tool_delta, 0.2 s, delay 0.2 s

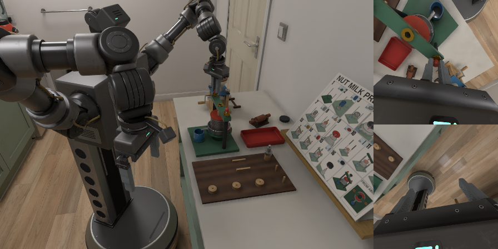R -111 424 438, 0 100 0, -37 0 -93, 110. L 127 535 1072, 0 100 0, -64 0 77, 14. Base. Camera 768, -1 56 83, 100 2 0

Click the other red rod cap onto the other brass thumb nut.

R501500500 L500500508500500500486 B500500500
